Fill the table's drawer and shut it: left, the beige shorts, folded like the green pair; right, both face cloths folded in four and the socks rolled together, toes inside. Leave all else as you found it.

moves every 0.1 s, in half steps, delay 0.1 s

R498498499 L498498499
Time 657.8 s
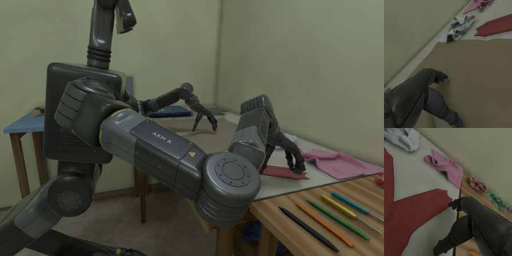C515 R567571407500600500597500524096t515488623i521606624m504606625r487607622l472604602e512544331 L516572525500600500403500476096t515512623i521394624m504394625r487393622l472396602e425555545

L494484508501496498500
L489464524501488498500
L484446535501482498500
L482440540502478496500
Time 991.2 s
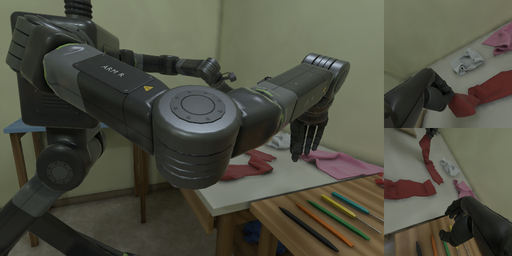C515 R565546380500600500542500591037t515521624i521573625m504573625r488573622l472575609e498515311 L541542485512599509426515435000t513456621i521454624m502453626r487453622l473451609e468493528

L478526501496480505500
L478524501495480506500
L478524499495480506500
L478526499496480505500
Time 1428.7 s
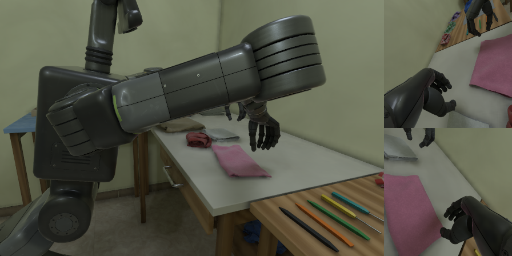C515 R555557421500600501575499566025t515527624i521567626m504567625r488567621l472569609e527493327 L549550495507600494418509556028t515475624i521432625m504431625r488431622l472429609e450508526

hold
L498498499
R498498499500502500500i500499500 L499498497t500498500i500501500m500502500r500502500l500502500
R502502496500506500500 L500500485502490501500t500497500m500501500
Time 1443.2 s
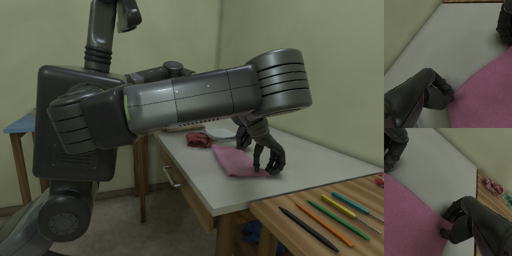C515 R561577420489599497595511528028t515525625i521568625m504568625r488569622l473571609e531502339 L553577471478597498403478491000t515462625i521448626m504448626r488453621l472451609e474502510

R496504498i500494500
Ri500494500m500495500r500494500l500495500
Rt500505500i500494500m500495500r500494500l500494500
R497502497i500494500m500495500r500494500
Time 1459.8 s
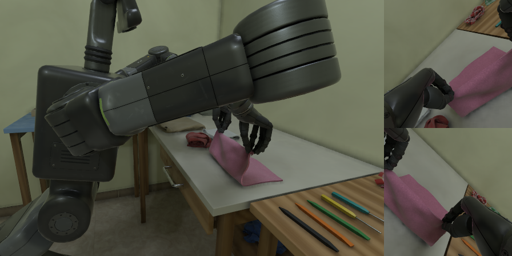C515 R545553405504600502587495548000t515539625i521551626m505553626r487547621l472549610e522492313 L529553455504600501402504478000t515458624i521452625m504447626r488453621l472451609e460486514

R524506509 L524504509
R524506509 L523506508e508502497
R524506509 L523506508e509502495
R523508508500498500500 L524508509e511506496
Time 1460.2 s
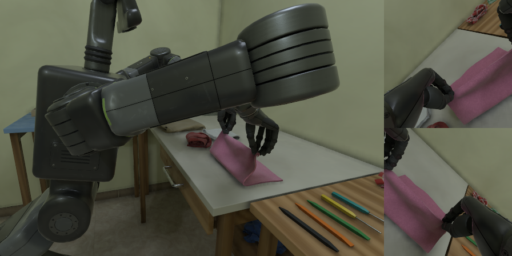C515 R550555407504600502587495548000t515539625i521551626m505553626r487547621l472549610e524493315 L534555457504600501403504478000t515458624i521452625m504447626r488453621l472451609e462487513

R524512509 L524512509500498500500e512508497
R527514508 L526514510
R527518508500500500500 L524520509
R526522510 L526522510499500502500
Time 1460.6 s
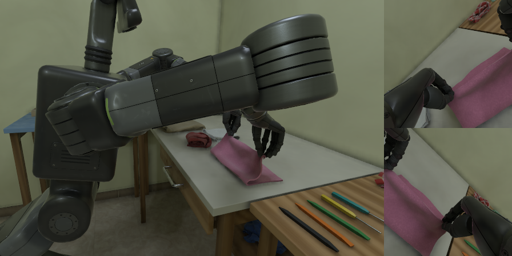C515 R556558409504600502587496549000t515539625i521551626m505553626r487547621l472549610e525495318 L539557459504600501403504477000t515458624i521452625m504447626r488453621l472451609e464489512

R524522509499500502500 L524524509
R524522506 L524522506
R522522505499500502500e507508514 L522522505500500500500
R520522505 L520520505499500502500
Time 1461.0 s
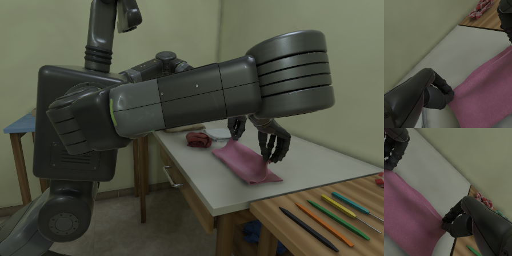C515 R561563411502600502587497549000t515539625i521551626m505553626r487547621l472549610e527499321 L545563461503600501403503477000t515458624i521452625m504447626r488453621l472451609e467492511

R518520504497500501500 L517520506
R516520503 L515520505499500502500
R514518504499500502500 L514520504500500504500
R512518503498500504500 L512518503
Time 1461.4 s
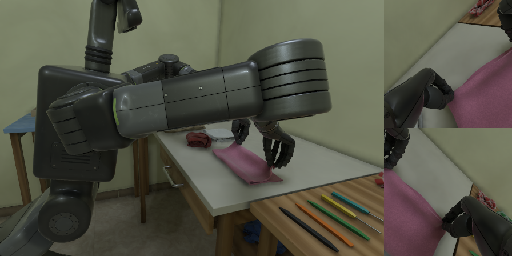C515 R565567412501600500587499549000t515539625i521551626m505553626r487547621l472549610e528501324 L549567462501600500403501477000t515458624i521452625m504447626r488453621l472451609e470495510

R510516502 L510514502499500502500
R508514501499500502500 L510514502499500502500e510504493
R506512501499500502500 L508512501498500504500
R506512501498500504500 L506510501
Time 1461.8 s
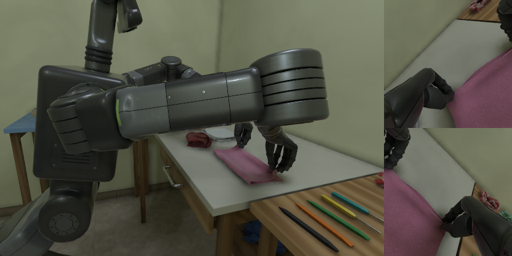C515 R568571413499600499587501549000t515539625i521551626m505553626r487547621l472549610e529503326 L551571463499600499403499477000t515458624i521452625m504447626r488453621l472451609e473497509

R504510500 L504510502499500502500
R504508502499500502500 L504508502501500503500
L502504501
hold
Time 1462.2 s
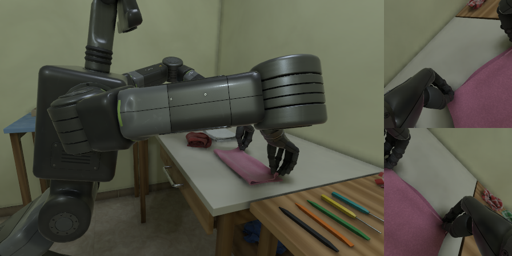C515 R569574413497600498587503549000t515539625i521551626m505553626r487547621l472549610e530504327 L553574463497600499403497478000t515458624i521452625m504447626r488453621l472451609e474498508

hold
hold
R500498500t503531485i498483492m500491495r500502501l500502500 L500498500t504473487i498513494m500510495r500498500l500498500
R504498502t501513494i500498499m499501498r500508501l498510501 L502498501t502489494i500499499m500500497r499492500l499492501
R504498502t500493499i499513500m499513499r499518501l498522501 L504498500t500508499i499486501m500489499r499480502l499486501
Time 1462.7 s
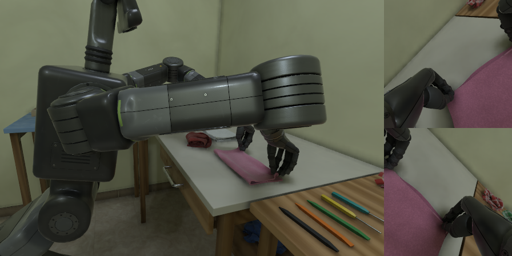C515 R569574413497600498587503549000t516539625i522551626m504553626r487548621l472549610e530504327 L553574463496600499403496478000t515458624i523452625m504447626r488453621l472451609e475498508

R504498502t499484500i500518500m500512499r500519500l500520500 L504498500t499517501i497483501m501487500r500485501l500485500
R502498501t499482501i499518499m500515500r500514500l502512499 L504496502t499520502i499485500m501488500r501493499
R501498503t500489500i499510499m500508500r501507499l502505499 L502496501t500511502i498488500m501494500r501496499l501493499
R501498503t500497500i499503500m500503501l501502499 L503496499t500503501i497492499m500499500
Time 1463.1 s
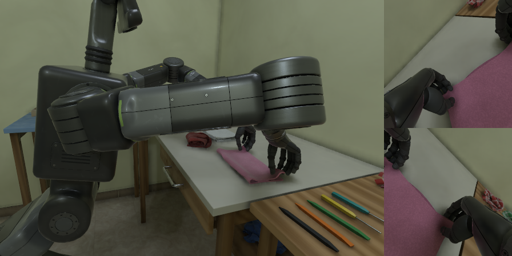C515 R570574414497600498587503549026t515526625i522568626m504567625r487568622l472571610e530505328 L554574464496600499403496478021t515471624i522436625m504434626r487436622l472435610e475498508

R502498501i500499500m501500500 L503498499t500499500i499498500
R502498501t500501500m500499500 L503498499i500503500l500499500
R502496501 Lm500501500
R502494501 L500492500
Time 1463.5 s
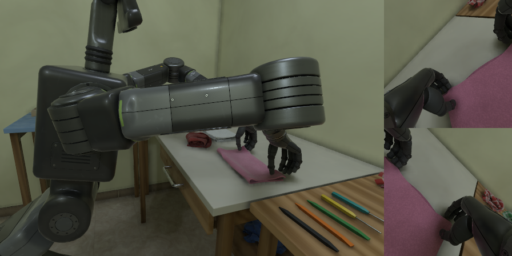C515 R571574414497600498587503549032t515523624i521570625m504570625r488570621l473573609e530505328 L555574464496600499403496478027t515473624i520431625m504433626r488433622l472431609e475498507

R502488501 L502488501
R500480500 L502480501
R499474502e498484505 L501476498i501500500
R500470500 L500470500
